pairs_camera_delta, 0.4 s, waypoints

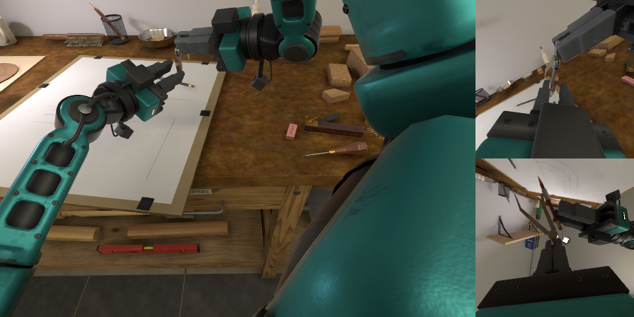R -98 -216 427, -92 -13 36, -26 91 -33, 6. L -138 -181 483, 49 -59 64, 73 68 8, 22. Camera 401, 0 -68 -74

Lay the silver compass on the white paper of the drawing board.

R: position x=-15 y=-8 z=+28 rotation rx=+15.1 ry=-1.8 rz=-13.8 grip=-6 | L: position x=-30 y=+52 z=-47
